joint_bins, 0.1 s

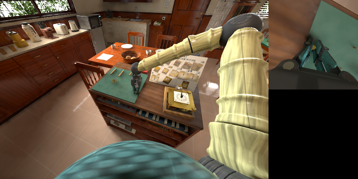R joints 120 30 47 113 -73 -57 91, 667 -89 28, -1 0 -100, 39 92 0, 11. Torso joints 604. Base. Camera 131 -10 604, 70 -8 -71, -11 -99 0

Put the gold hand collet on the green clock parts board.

128 128 128 128 128 128 129 74 128 128 128 128
